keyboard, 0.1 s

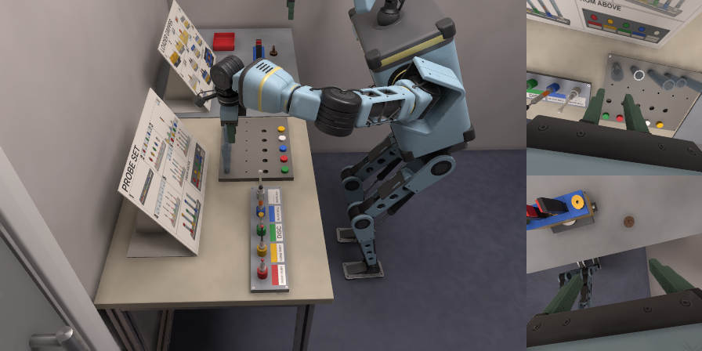R 109 717 1680, 0 100 0, -2 0 100, 110. L -93 779 955, 0 100 0, 1 0 100, 32. Base. Camera 935, 0 70 71, 100 0 0

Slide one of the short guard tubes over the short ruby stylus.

L> a6 f11 w13 z3
